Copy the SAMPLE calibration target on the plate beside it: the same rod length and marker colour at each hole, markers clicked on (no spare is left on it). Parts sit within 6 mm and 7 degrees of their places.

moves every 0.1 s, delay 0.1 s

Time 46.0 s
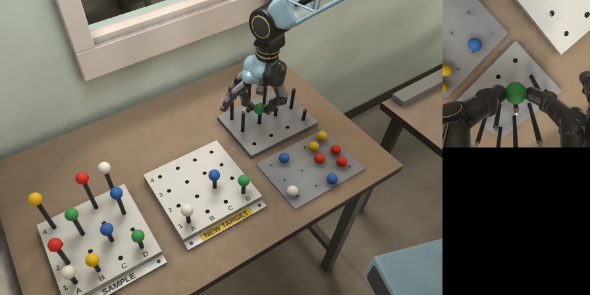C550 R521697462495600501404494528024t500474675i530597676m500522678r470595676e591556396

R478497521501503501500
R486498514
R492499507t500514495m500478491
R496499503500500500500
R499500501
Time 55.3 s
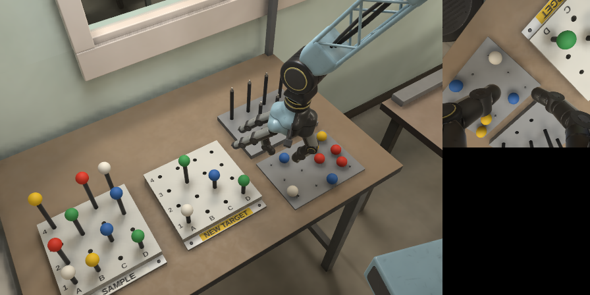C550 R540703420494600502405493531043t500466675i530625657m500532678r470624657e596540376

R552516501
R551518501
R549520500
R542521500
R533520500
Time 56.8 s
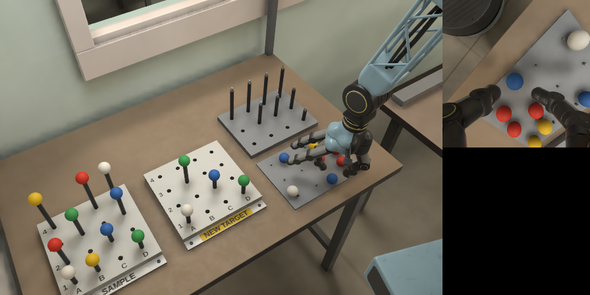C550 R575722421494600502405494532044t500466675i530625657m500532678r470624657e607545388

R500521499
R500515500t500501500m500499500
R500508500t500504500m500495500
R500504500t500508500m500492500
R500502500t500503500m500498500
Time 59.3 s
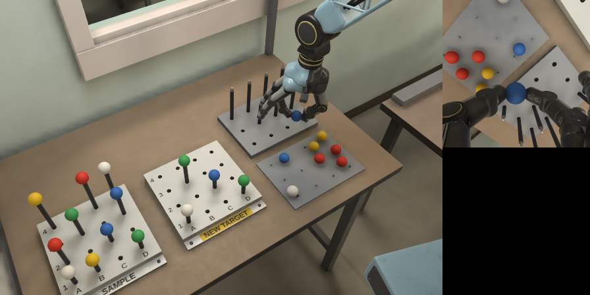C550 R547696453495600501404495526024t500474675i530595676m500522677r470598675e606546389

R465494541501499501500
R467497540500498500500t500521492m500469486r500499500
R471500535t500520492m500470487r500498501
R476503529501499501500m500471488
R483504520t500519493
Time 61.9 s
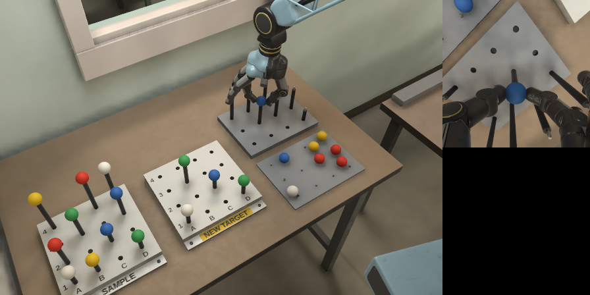C550 R527707478494600502403494523024t500475675i530595676m500522677r470595677e593568409

R500504500
R500503500
R500497500
R500489499
R498473497500501500500
R494462493500503500500
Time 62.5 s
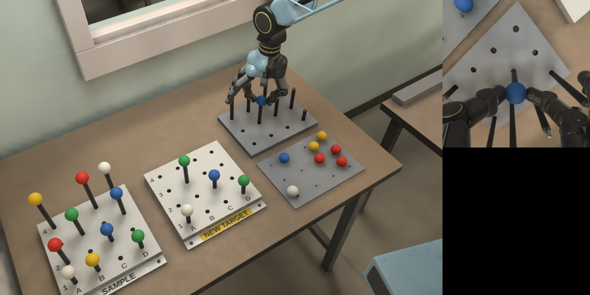C550 R527705478494600501403494523024t500475675i530595676m500522677r470595677e593567408

R485466480500506500500
R477478467500509499500
R471487459500511499500
R469491457500512500500
R470496457500513500500
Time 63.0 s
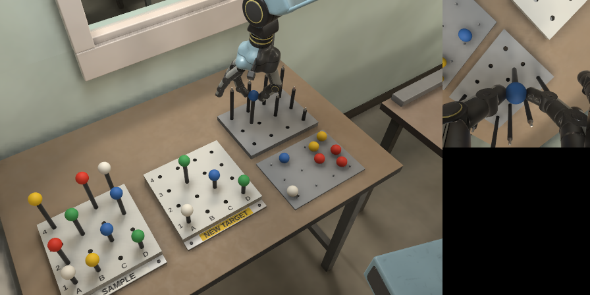C550 R518691466494600503407494535024t500475675i530595676m500522677r470595677e589557397

R470498458500513499500
R469500457499512499500
R471499459500511500500
R476500464500509500500
R480500471500507500500
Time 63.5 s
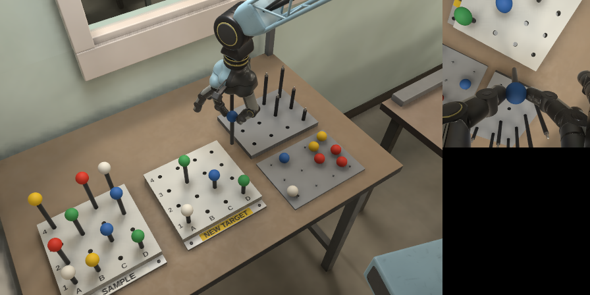C550 R502690444495600504417494555024t500475675i530595676m500522677r470595677e578552384

R486501481500504500500
R491501488500502500500
R496500494
hold
hold
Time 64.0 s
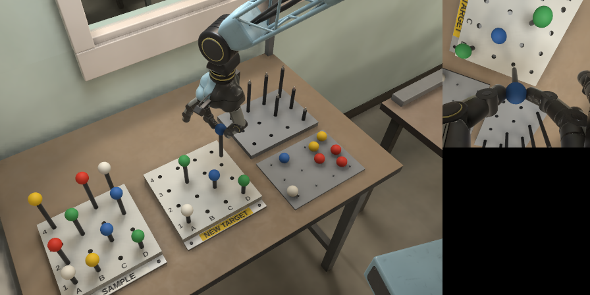C550 R495691434496600504421494562024t500475675i530595676m500522677r470595677e574552379

hold
R501502500499500500500
R501505500
R501512501499500500500
R500517500499500500500
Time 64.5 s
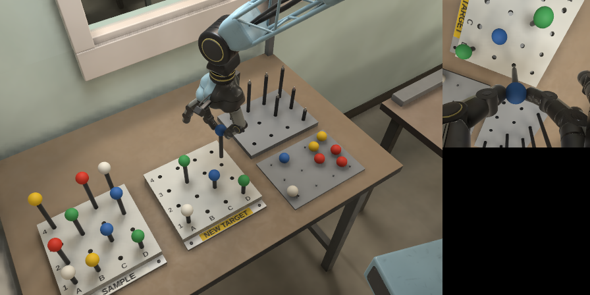C550 R495692434496600503421495561024t500475675i530595676m500522677r470595677e573552379

R500518500
R500514500
R501510499
R500508499
R500507500
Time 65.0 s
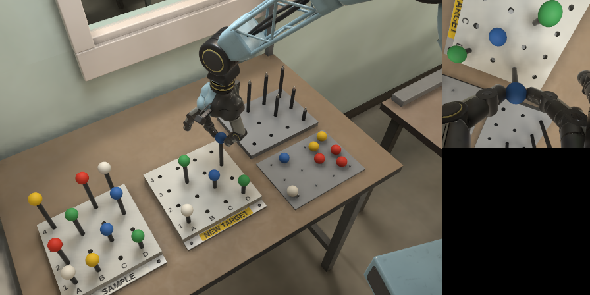C550 R495699434496600502421495562024t500475675i530595676m500522677r470595677e571556382

R500506500
hold
hold
hold
hold
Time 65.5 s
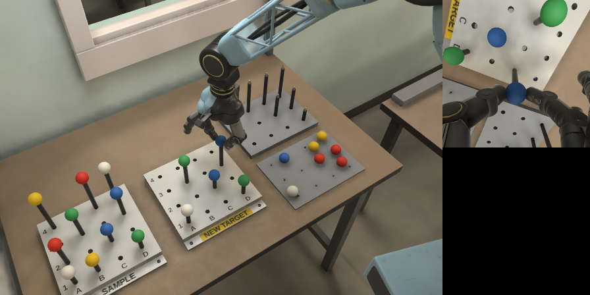C550 R495702434496600502421495562024t500475675i530595676m500522677r470595677e570557383

R500504500
R500508500t500514495m500478491
R501508500t500505499m500492498
R501505501t500499500m500500501
Rm500501500
R500501500t500499499
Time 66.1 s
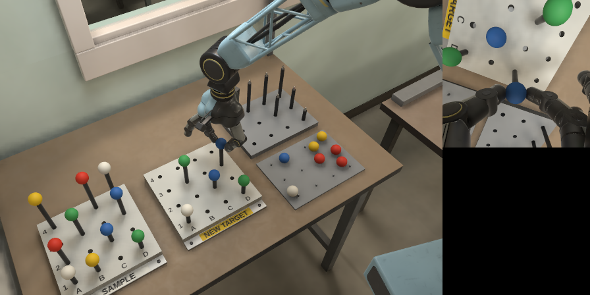C550 R495705434496600502421495562026t500473676i530595676m500523678r470595677e569558384

Rm500500499
Rt500497500m500502500
Rt500494500i500510495m500506500r500510495
Rt500494501i500519489m500507501r500517491
Rt500497501i500520488m500505501r500522486
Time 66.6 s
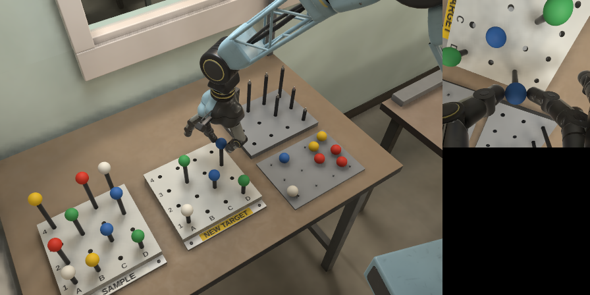C550 R495705434496600502421495562033t500470675i530597675m500526677r470597676e569558384

Ri500518488m500502500r500518487
R500496500i500512491
R500489500i500508494r500507494
R509482501r500504496
R524479502i500502498
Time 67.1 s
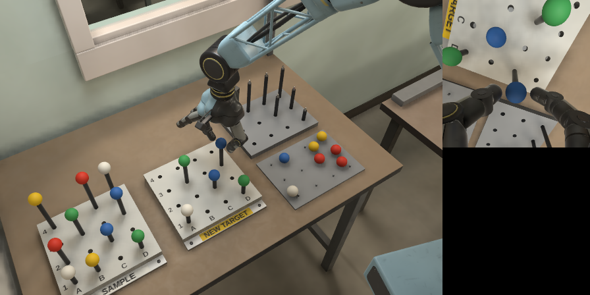C550 R495703434496600502421495562041t500467676i530622659m500531678r470621660e570557383

R540483503t500498500m500502500r500502499
R551494503i500501499
R555503504i500504496
R556508504
R555510504500501500500
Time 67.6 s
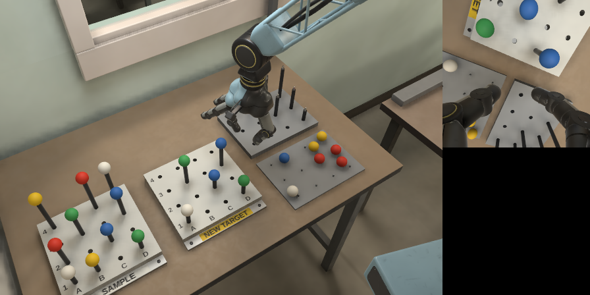C550 R516698436495600503421495561044t500465676i530622660m500533678r470625657e583548381

R555513504i500503498
R554515504500500500500
R554517504
R553519504
R552521503
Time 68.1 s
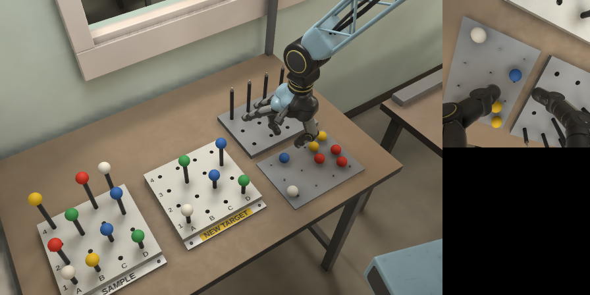C550 R545705438495600503422494562044t500465676i530624657m500533678r470625657e596545384

R547523503
R539523503
R528519502501500500500
R517514501
R508508500
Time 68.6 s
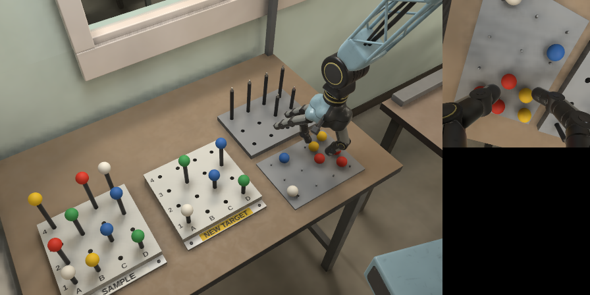C550 R567716440495600503422494562044t500465676i530625657m500533678r470625657e604547391

R503504500
hold
hold
R500505500
R500511500
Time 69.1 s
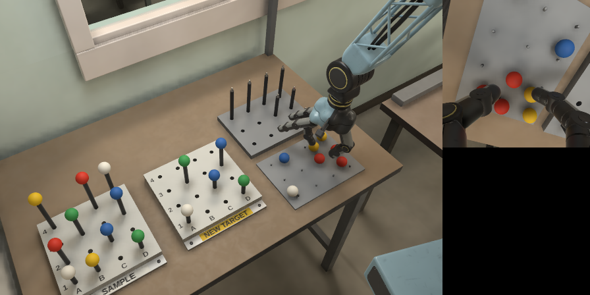C550 R569718440495600504422494562044t500465676i530625657m500533678r470625657e605548392

R500519499
R500523499
R500521499
R501515500500501500500t500502500m500499500
R501509500t500506500m500495500
